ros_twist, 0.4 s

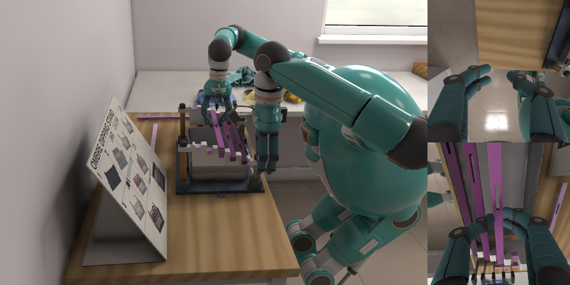R 459 -62 148, 3 4 -100, 100 2 3, 11, tips 0 -15 145, 12 13 147, -12 13 147. L 388 367 229, 0 0 -100, 1 -100 0, 27, tips 0 23 146, 12 -22 147, -12 -21 146. Base. Camera 562 1111 648, -8 -89 -44, -100 7 3

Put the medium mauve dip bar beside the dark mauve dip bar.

right_twist: {linear: {x: 0.000, y: 0.000, z: -0.024}, angular: {x: 0.00, y: 0.00, z: 0.00}}
right_gripper: {position: 0.000}
right_thumb: {thumb_x: 0.000, thumb_y: 0.000, thumb_z: 0.000}
right_index: {index_x: 0.000, index_y: 0.000, index_z: 0.000}
right_middle: {middle_x: 0.000, middle_y: 0.000, middle_z: 0.000}
left_twist: {linear: {x: 0.000, y: 0.000, z: 0.000}, angular: {x: 0.00, y: 0.00, z: 0.00}}
left_gripper: {position: 0.027}
left_thumb: {thumb_x: 0.000, thumb_y: 0.000, thumb_z: 0.000}
left_index: {index_x: 0.000, index_y: 0.000, index_z: 0.000}
left_middle: {middle_x: 0.000, middle_y: 0.000, middle_z: 0.000}
cmd_vel: {linear: {x: 0.000, y: 0.000}, angular: {z: 0.000}}
